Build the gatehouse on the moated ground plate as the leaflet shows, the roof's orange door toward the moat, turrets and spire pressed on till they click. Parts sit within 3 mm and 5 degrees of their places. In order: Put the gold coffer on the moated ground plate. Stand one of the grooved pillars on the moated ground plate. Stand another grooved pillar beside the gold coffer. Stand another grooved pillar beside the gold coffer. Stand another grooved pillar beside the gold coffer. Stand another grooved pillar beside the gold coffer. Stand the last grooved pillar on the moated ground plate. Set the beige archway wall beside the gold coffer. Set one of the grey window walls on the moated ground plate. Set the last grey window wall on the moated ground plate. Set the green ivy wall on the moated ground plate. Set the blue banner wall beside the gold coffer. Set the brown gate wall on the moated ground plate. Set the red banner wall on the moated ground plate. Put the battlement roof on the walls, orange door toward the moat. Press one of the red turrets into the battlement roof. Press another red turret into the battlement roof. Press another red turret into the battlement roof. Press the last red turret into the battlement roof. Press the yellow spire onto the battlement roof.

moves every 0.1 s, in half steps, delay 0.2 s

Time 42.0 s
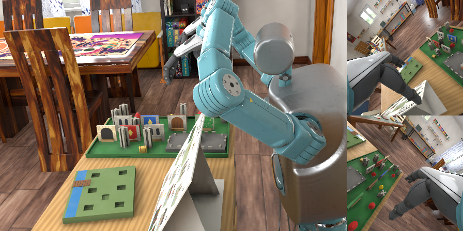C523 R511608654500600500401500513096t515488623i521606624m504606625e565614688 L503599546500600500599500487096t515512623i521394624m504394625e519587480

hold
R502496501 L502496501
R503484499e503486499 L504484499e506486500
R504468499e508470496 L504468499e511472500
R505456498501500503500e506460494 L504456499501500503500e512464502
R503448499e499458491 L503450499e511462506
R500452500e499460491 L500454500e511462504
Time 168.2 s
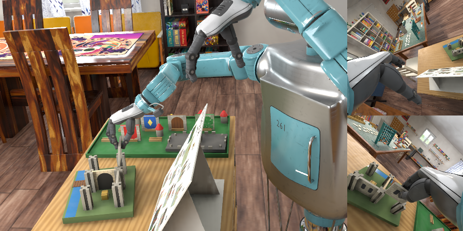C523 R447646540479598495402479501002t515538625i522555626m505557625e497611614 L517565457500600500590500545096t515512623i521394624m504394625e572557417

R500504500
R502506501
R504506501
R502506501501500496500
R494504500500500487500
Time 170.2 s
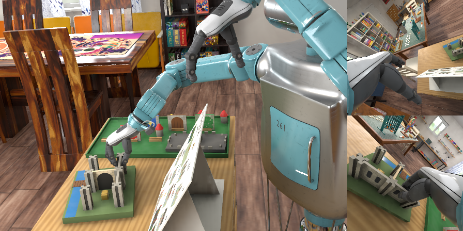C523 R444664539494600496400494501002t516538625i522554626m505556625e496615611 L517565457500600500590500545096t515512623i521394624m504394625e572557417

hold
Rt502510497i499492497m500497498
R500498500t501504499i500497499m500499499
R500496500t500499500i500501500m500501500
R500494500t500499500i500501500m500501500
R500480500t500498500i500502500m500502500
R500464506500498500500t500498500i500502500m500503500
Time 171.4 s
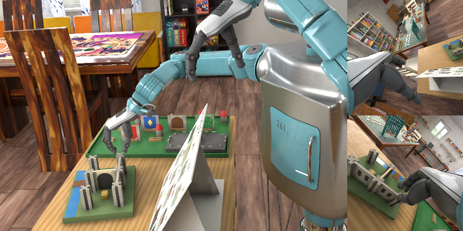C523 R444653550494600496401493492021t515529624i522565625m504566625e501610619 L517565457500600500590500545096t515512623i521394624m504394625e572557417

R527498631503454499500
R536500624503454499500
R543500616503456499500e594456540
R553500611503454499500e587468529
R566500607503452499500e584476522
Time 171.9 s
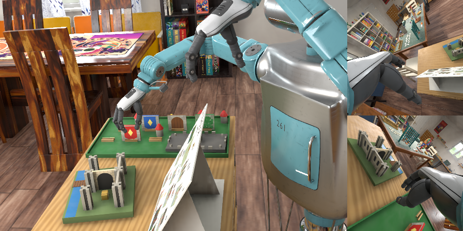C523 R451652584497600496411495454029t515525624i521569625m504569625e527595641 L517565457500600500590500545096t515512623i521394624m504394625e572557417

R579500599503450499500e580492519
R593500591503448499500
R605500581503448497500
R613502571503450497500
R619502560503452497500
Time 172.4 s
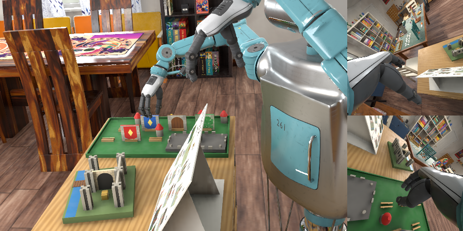C523 R471651612497600498440496420029t515525624i521568625m504569625e551590648 L517565457500600500590500545096t515512623i521394624m504394625e572557417

R626502550502454494500
R626504539502458494500
R619506530503464497500
R597516520503472497500
R572528513501482496500
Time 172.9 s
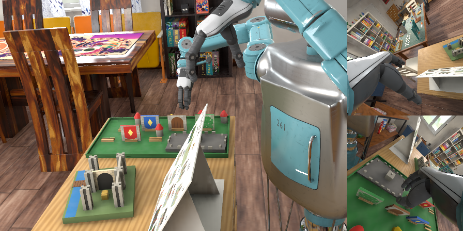C523 R503651626498600499475499403029t515525624i521568625m504569625e573591647 L517565457500600500590500545096t515512623i521394624m504394625e572557417

R542530507499490496500
R516524502
R503518499
R500510500
R500506500
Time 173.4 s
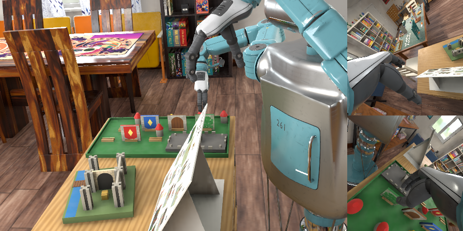C523 R516658629500600499486499401029t515525624i521568625m504569625e584592644 L517565457500600500590500545096t515512623i521394624m504394625e572557417

R500504500
hold
hold
hold
R500520500t500504500i500497500m500497500
R500538500t500505500i500496500m500496500
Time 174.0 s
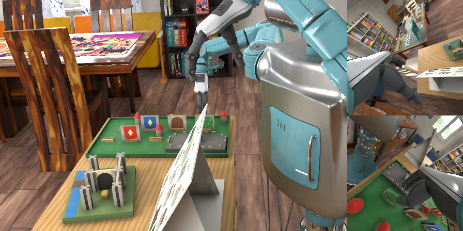C523 R516659629500600500486500401029t515525624i521568625m504569625e583592645 L517565457500600500590500545096t515512623i521394624m504394625e572557417

R500542500t500505500i500496500
R498536499t500504500i500496500m500496500
R501522498t500504500i500496500m500496500
R500508500i500496500m500496500
R500500500502500501500t500504500i500496500m500496500
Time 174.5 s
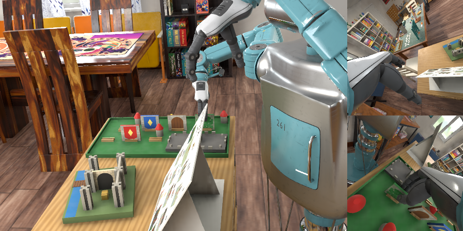C523 R516668629500600499486499401018t515530624i521563625m505564625e581595645 L517565457500600500590500545096t515512623i521394624m504394625e572557417

R500500500t500504500i500496500m500496500
Rt500504500i500496500m500496500
Rt500504500i500496500m500496500
Rt500504500i500495500m500496500
Rt500499500i500497500m500496500
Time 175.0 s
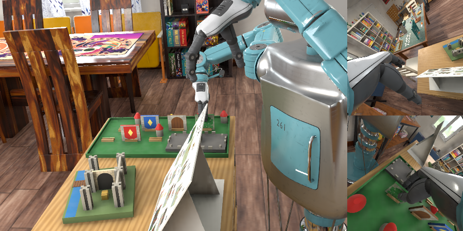C523 R516668629500600500486500401007t516536624i521557625m505558625e581595645 L517565457500600500590500545096t515512623i521394624m504394625e572557417

Rt500502499i500499499m499500500
Rt500508497i500497498m500500499
Rt501513496i500495498m500499499
Rt501512496i500493498m500497499
R500496500m500496498
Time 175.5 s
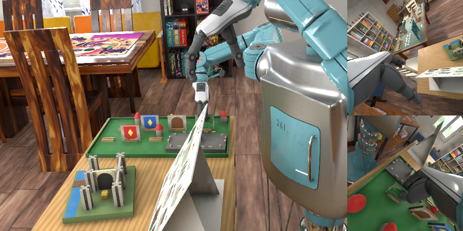C523 R516668629500600500486500401004t515537624i521555625m504556625e581595645 L517565457500600500590500545096t515512623i521394624m504394625e572557417

R500480500i499492497
R496458499
R484428496498498499500
R466406494496496499500
R435406485496496501500
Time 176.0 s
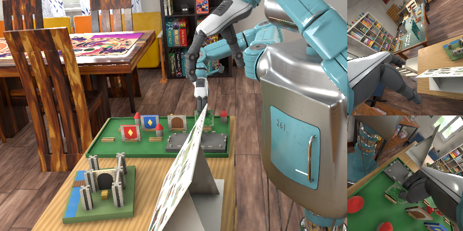C523 R516662628500600500487500401003t515538624i521555625m504556625e582594645 L517565457500600500590500545096t515512623i521394624m504394625e572557417

R407420475496496501500
R389440466494494500500
R382458457494494500500
R379472447494494500500
R381482440495494502500
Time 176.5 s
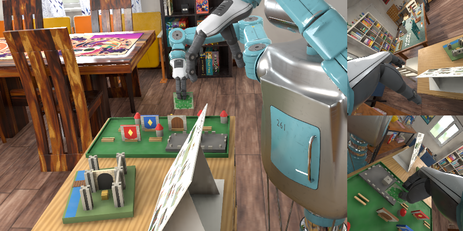C523 R494640622500600496491496400003t515538624i521555625m504556625e565590648 L517565457500600500590500545096t515512623i521394624m504394625e572557417

R385490431495494502500
R392496423493494502500
R397500414493494502500
R404500406495494502500
R412500398495494502500
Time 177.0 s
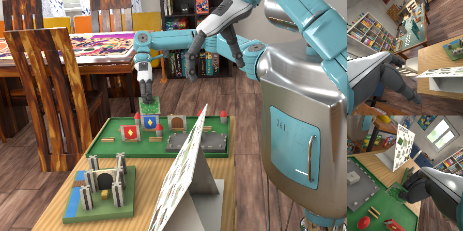C523 R464637603501599490497490401003t515538624i521555625m504556625e532595643 L517565457500600500590500545096t515512623i521394624m504394625e572557417

R417500393495494502500
R426502388495496502500
R435502385495496502500
R444502384495496502500e437504426
R453506389497496503500
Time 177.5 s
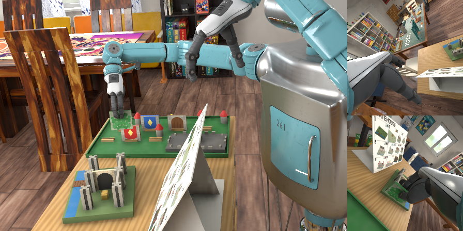C523 R442637575502599484503484401003t515538624i521555625m504556625e506601626 L517565457500600500590500545096t515512623i521394624m504394625e572557417

R467518414
R479532441497500501500
R491532471
R497526490
R500518500
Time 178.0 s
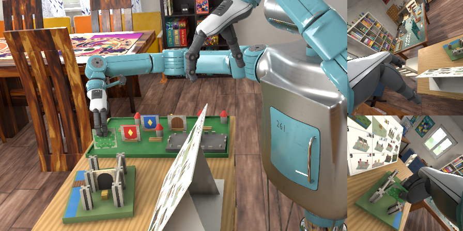C523 R433642552501598482505482402003t515538624i521555625m504556625e493604609 L517565457500600500590500545096t515512623i521394624m504394625e572557417

R499510502
R499504502
R500502500
hold
hold
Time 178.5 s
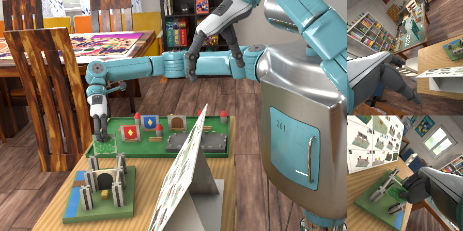C523 R432645551501598481505481402003t515538624i521555625m504556625e493606608 L517565457500600500590500545096t515512623i521394624m504394625e572557417

hold
R499502502498500499500
R497506501494498498500
R497508501493498495500
R497508501
R499506502
R500506506
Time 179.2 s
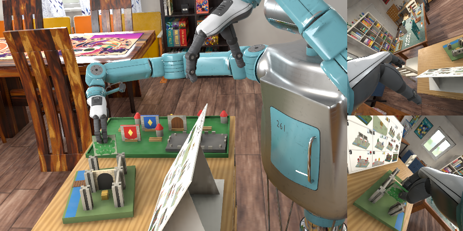C523 R432646551503598478506478403003t515538624i521555625m504556625e493607607 L517565457500600500590500545096t515512623i521394624m504394625e572557417

R501506504504500501500
R499504496513500500500
R500502487519500500500
R502504484521500501500
R501504485520500503500
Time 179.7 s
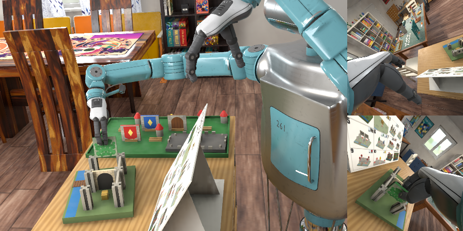C523 R432648552503598482506482402003t515538624i521555625m504556625e492607607 L517565457500600500590500545096t515512623i521394624m504394625e572557417

R501502492512500502500
hold
R500500500
hold
R500502500
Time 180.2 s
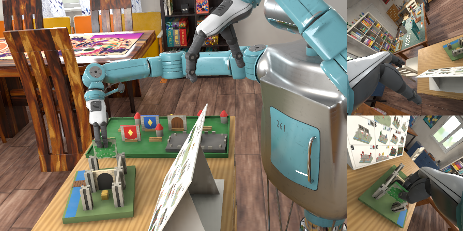C523 R432649550502600495506495400003t515538624i521555625m504556625e491605604 L517565457500600500590500545096t515512623i521394624m504394625e572557417

R500518500501500498500
R500536500
R500552500
R500560500
R500552500
R500536500
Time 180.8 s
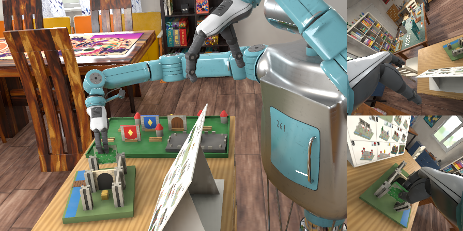C523 R432656550502600495506495400003t515538624i521555625m504556625e491608603 L517565457500600500590500545096t515512623i521394624m504394625e572557417

R500518500
R500508500
hold
R500500500
Rt500508498i500494498m500498499
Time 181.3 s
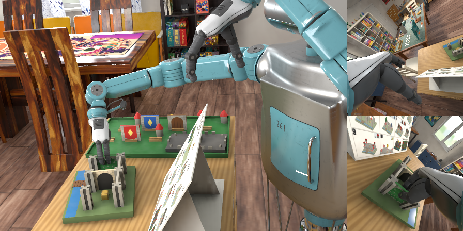C523 R432664550502600495506495400002t515538624i521555625m504556625e491612602 L517565457500600500590500545096t515512623i521394624m504394625e572557417

Rt500503499i500498499m500499500
R500498500t500499500i500501500m500501500
Ri500501500
R500496500t500499500i500502500m500502500e501488503
R500482500t500498500i500502500m500503500e502482505
R501464504t500495500i500506500m500505500e502482507
R511450529500502500500t500490500i500511500m500510500
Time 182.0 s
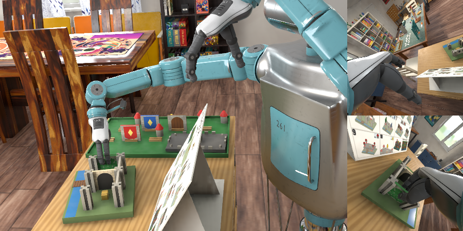C523 R432663550502600495506495400007t515536624i521557625m504558625e491611603 L517565457500600500590500545096t515512623i521394624m504394625e572557417

R522444563502504501500
R534458595502506501500t500494500
R541480615500506500500
R544494625501508498500m500501500
R545498627503508499500t500499500
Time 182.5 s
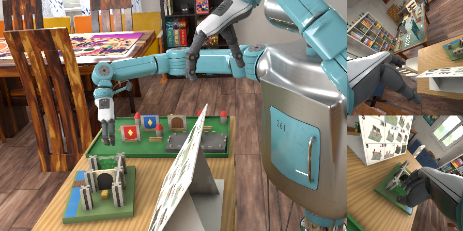C523 R437652565501600496502496400027t515526624i521568625m504568625e497605614 L517565457500600500590500545096t515512623i521394624m504394625e572557417

R545500627504508499500
R544500626504510501500
R544500625502510501500
R544502625503508499500
R544502625503508499500
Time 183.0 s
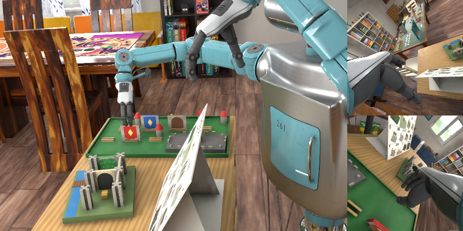C523 R449651600500600498494498400028t515525624i521568625m504569625e515601634 L517565457500600500590500545096t515512623i521394624m504394625e572557417

R542502619503508499500
R536508607502506501500
R530516587502504501500
R521526554
R508532524
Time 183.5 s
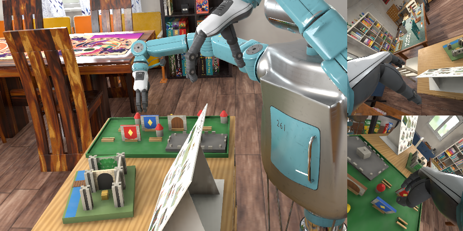C523 R460653631500600499487499401029t515525624i521568625m504569625e527597641 L517565457500600500590500545096t515512623i521394624m504394625e572557417

R502524507
R500510500
R500506500
R500506500
hold
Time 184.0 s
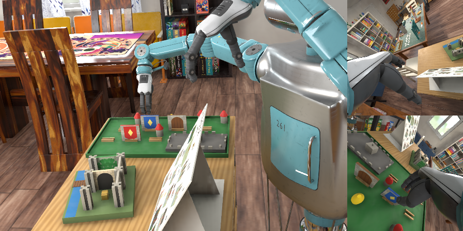C523 R462658636500600500487500401029t515525624i521568625m504569625e527597641 L517565457500600500590500545096t515512623i521394624m504394625e572557417

R500502500
R500502500
hold
hold
R500520500t500502500i500498500m500499500
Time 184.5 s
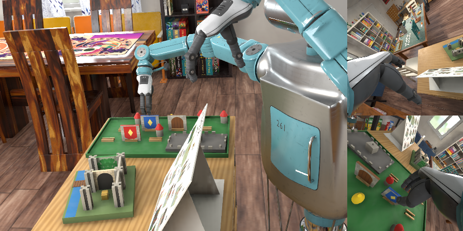C523 R462659636500600500487500401029t515525624i521568625m504569625e527597641 L517565457500600500590500545096t515512623i521394624m504394625e572557417

R500538500t500505500i500495500m500496500
R500542500
R500536500t500504500i500495500m500496500
R500522500t500504500i500495500m500496500
Ri500495500m500496500
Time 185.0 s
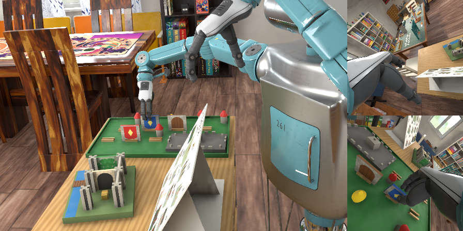C523 R462666636500600500487500401020t515529624i521564625m504565625e525598640 L517565457500600500590500545096t515512623i521394624m504394625e572557417

Rt500504500i500495500m500496500
Rt500504500i500495500m500496500
R500500500t500504500i500495500m500496500
Rt500504500i500494500m500496500
Rt500502500i500494500m500496500
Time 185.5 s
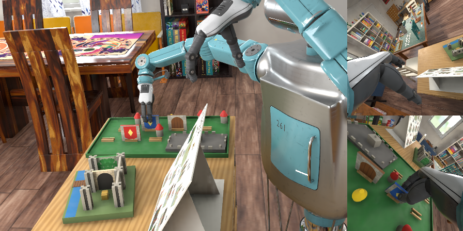C523 R462668636500600500487500401008t515535624i521557626m504559625e525599640 L517565457500600500590500545096t515512623i521394624m504394625e572557417

Rt500499500i500499499m500495500
Ri500500499m500495500
Rt500503499i500497499m500501500
Rt500509498i500493499m500501500
Rt501513496i499490497m500499498
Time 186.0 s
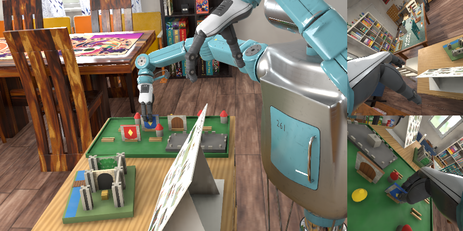C523 R462668636500600500487500401005t515533625i521554626m504553626e525599640 L517565457500600500590500545096t515512623i521394624m504394625e572557417

R500498500t501514496i499489496m500496498
R500482500
R501456498
R497426484500498500500i498489496
R493408461498496499500
